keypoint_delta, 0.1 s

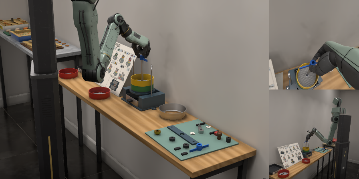R 39 678 2389, 7 94 32, 98 -1 -19, 8, tips 20 39 148, 21 78 150, 8 54 75, -13 51 67. Base. Camera 966, 0 35 94, 100 0 0

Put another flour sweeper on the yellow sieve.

R500505500508500499492500502t502514496i502486496m500500500r500500500 B500500500
